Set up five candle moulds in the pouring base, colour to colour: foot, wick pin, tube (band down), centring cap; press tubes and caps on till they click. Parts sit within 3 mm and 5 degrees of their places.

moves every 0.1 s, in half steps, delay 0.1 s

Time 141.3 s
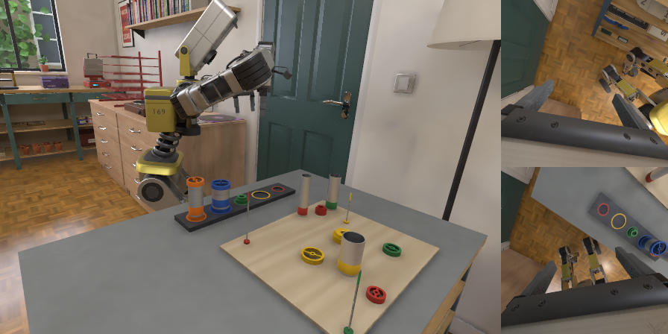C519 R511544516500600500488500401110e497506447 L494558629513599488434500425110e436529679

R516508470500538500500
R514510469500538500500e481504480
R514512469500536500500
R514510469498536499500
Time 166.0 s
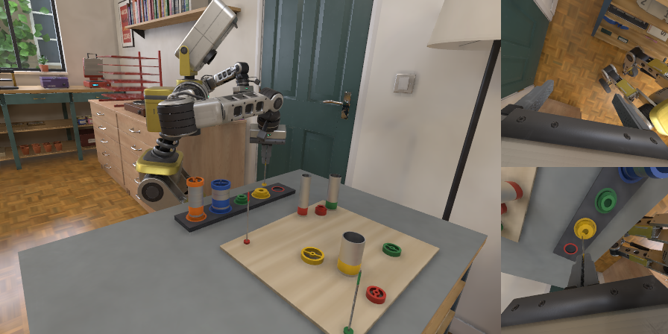C519 R511579480500596527400500501002e454533420 L494558629513599488434500425110e436529679

R497508501
R500504500500500500500
hold
hold
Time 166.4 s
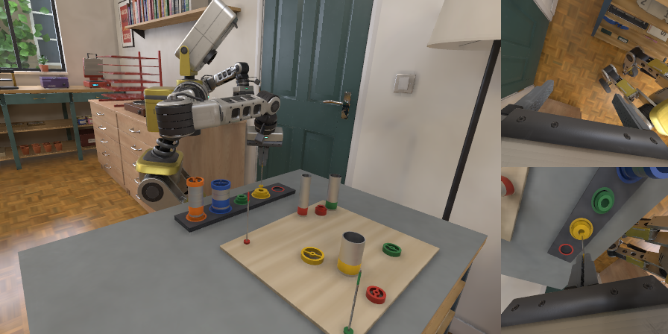C519 R510580480500596528400500500002e454533420 L494558629513599488434500425110e436529679

hold
R503504499
R502510496
R501514498
R500512500
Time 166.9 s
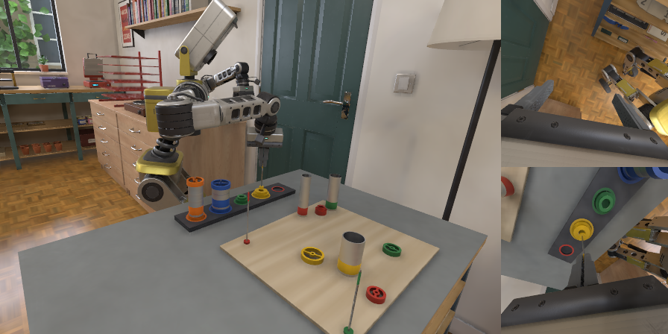C519 R510582480500596528400500500002e454533420 L494558629513599488434500425110e436529679

R500512500
R500512500
R500512500
R500510500
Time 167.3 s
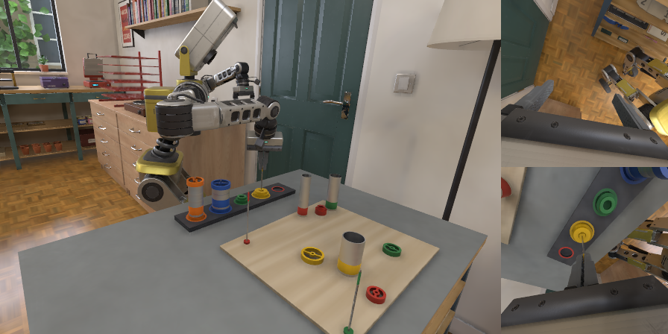C519 R510584480500596528400500500002e454533420 L494558629513599488434500425110e436529679

R500506500
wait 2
R501502498
R501502498500500500520
hold
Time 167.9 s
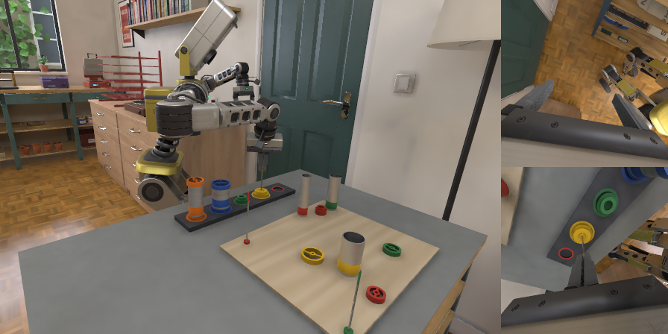C519 R510585480500596528400500500002e453533420 L494558629513599488434500425110e436529679

R500500500
hold
hold
R500490500
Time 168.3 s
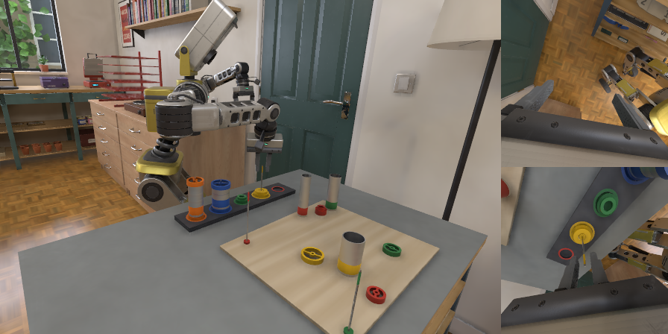C519 R510585480500596528400500500022e453533420 L494558629513599488434500425110e436529679

R500478500
R500464500
R501456498
R505458489500506500500
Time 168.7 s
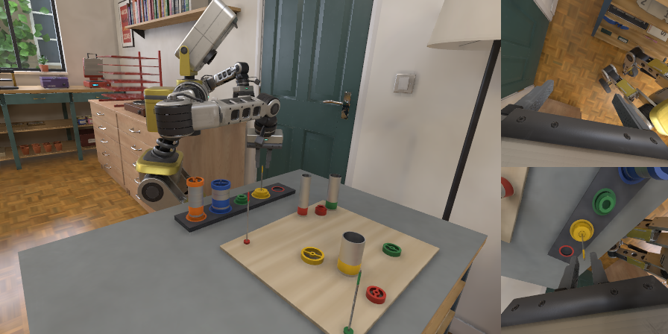C519 R510579479500596528400500500022e454533420 L494558629513599488434500425110e436529679

R512466479502512501500
R519478465504518500500
R524488452504522500500
R528496438504528500500
